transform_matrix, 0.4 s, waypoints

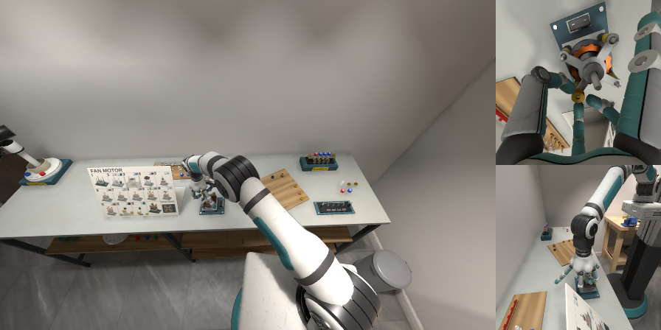R 506 511 951, 0 -1 -100, -46 89 0, 25, tips 0 -20 133, 109 -35 133, 12 17 133, -12 17 132, -107 -35 134. Base. Camera 20 200 1808, 64 7 -76, 12 -99 0
matrix: -0.886 -0.463 -0.001 0.506 -0.463 0.886 -0.006 0.511 0.003 -0.005 -1.000 0.951; gripper: 0.025; thumb: 0.000 -0.020 0.133; index: 0.109 -0.035 0.133; middle: 0.012 0.017 0.133; ring: -0.012 0.017 0.132; little: -0.107 -0.035 0.134
base: 0.000 0.000 0.000

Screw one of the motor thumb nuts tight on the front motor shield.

matrix: -0.888 -0.459 0.000 0.505 -0.459 0.888 -0.006 0.511 0.003 -0.005 -1.000 0.951; gripper: 0.016; thumb: 0.000 -0.015 0.133; index: 0.113 -0.036 0.129; middle: 0.009 0.012 0.133; ring: -0.010 0.013 0.132; little: -0.113 -0.037 0.129
